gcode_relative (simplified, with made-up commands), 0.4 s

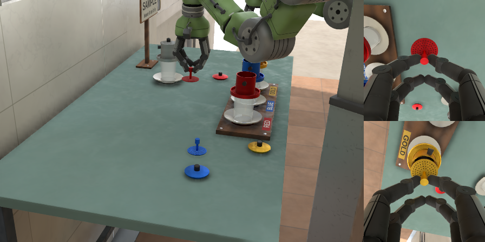R 410 -198 206, 10 -6 -99, 56 83 0, 8, tips 18 -11 147, 18 12 147, -18 8 145, -18 -5 144. L 379 123 165, 7 -9 -99, 83 56 1, 8, tips 19 11 146, 18 -12 146, -18 -6 144, -18 7 144. Base. Camera -510 994 557, 66 -62 -42, -68 -74 2

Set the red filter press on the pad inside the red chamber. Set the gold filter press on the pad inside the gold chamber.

T1 G91 G1 X0.1 Y-0.4 Z-0.3 A-0.2 B0.0 C-0.4 S0.0
T2 G91 G1 X-69.2 Y-54.5 Z41.3 A0.0 B0.0 C0.0 S0.0
